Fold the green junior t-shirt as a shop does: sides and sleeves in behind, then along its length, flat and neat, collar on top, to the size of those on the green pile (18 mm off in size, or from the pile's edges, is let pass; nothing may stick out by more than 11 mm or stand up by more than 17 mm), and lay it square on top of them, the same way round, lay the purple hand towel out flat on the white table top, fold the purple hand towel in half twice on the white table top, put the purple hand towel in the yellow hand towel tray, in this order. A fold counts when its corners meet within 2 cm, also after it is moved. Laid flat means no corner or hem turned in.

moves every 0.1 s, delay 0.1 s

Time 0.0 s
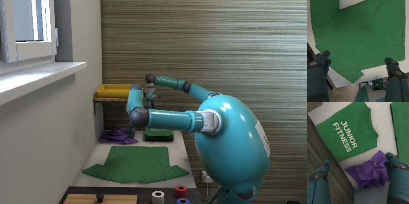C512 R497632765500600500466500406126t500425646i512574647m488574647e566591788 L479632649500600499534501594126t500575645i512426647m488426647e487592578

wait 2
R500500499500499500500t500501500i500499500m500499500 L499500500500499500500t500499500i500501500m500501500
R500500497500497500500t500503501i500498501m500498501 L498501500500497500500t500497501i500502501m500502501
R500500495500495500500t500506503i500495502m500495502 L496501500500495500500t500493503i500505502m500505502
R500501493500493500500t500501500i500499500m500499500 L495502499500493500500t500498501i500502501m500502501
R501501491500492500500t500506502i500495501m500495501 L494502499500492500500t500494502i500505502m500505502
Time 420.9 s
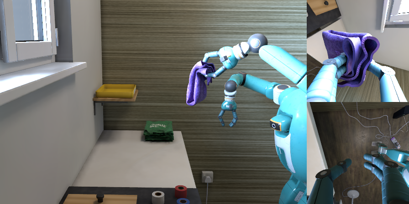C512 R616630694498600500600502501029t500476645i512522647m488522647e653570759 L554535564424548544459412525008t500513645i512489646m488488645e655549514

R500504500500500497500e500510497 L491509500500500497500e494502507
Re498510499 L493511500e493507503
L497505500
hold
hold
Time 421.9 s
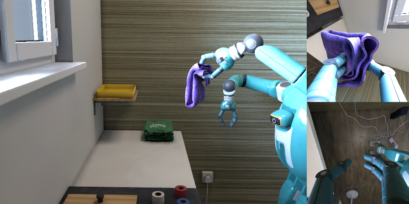C512 R616631694501600500600499501029t500476645i512522647m488522647e653573758 L551538564426550544456414525008t500513645i512489646m488488645e653550516

hold
hold
hold
hold
hold
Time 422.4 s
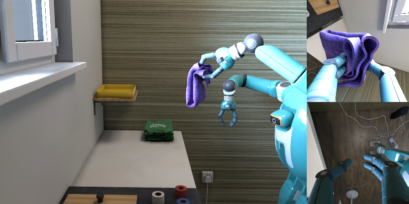C512 R616631694500600500600500501029t500476645i512522647m488522647e653573758 L551538564426550544456414525008t500513645i512489646m488488645e653550516

hold
hold
hold
R500500500
hold
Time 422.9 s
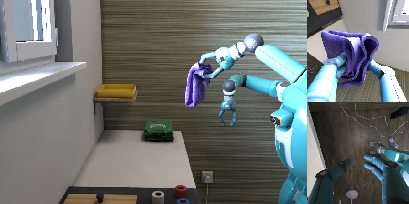C512 R616631694500600500600500501029t500476645i512522647m488522647e653573758 L551538564426550544456414525008t500513645i512489646m488488645e653550516

hold
hold
hold
hold
hold
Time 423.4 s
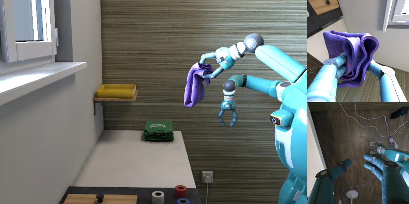C512 R616631694500600500600500501029t500476645i512522647m488522647e653573758 L551538564426550544456414525008t500513645i512489646m488488645e653550516

hold
hold
hold
hold
hold
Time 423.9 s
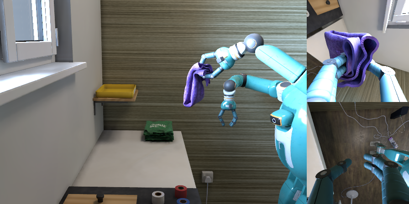C512 R616631694500600500600500501029t500476645i512522647m488522647e653573758 L551537564426550544456414525008t500513645i512489646m488488645e653550516

hold
hold
hold
hold
hold
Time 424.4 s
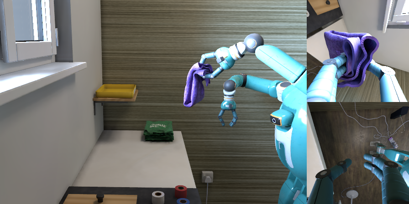C512 R616631694500600500600500501029t500476645i512522647m488522647e653573758 L551537564426550544456414525008t500513645i512489646m488488645e653550516

hold
B504501495
B510502486
B518503476
B526505466
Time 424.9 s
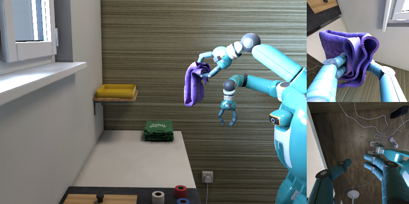C512 R615630696500600500600500498029t500476645i512522647m488522647e653572759 L548537568427550546457413526008t500513645i512489646m488488645e649550517

B533506458
B539507450
B544507443
B549507435
B553508430
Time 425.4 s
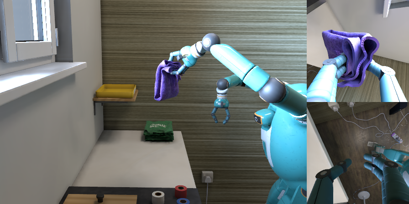C512 R607631711500600500597500477029t500476645i512522647m488522647e658573765 L514537600438550560464414534008t500513645i512489646m488488645e600550530

B557508425
B559508423
B561508420
B561508421
B560508421
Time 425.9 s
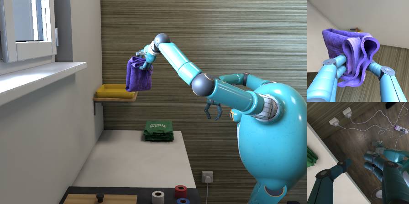C512 R601631735500600500586500449029t500476645i512522647m488522647e666573772 L479537656459550576475414544008t500513645i512489646m488488645e542550564

B558508423
B557508424
B554508428
B550508435
B545507441
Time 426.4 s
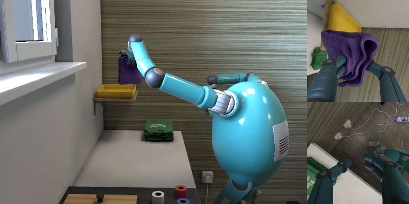C512 R601631756500600500571500429029t500476645i512522647m488522647e673572775 L464538711479551584487414549008t500513644i512489646m488488645e505550600

B539507448
B533506457
B526505466
B519503474
B512502483
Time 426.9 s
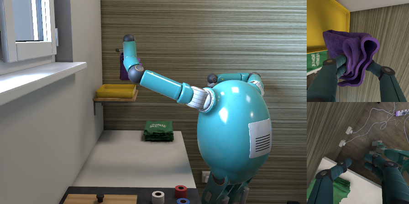C512 R605631770500600500558500418029t500476645i512522647m488522647e679572776 L462538749494550586495414550008t500513644i512489646m488488645e482550636

hold
hold
hold
hold
hold
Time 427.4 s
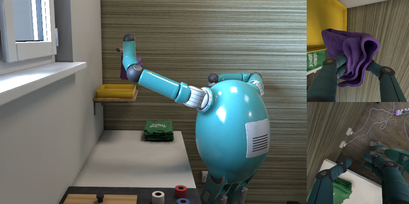C512 R606631771500600500556500417029t500476645i512522647m488522647e680572776 L463537752495550586497413550008t500513644i512489646m488488645e479550642

hold
hold
hold
hold
hold
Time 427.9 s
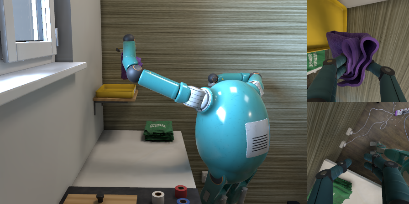C512 R606631771500600500556500417029t500476645i512522647m488522647e680573776 L463537752495550586497414550008t500513644i512489646m488488645e479550642

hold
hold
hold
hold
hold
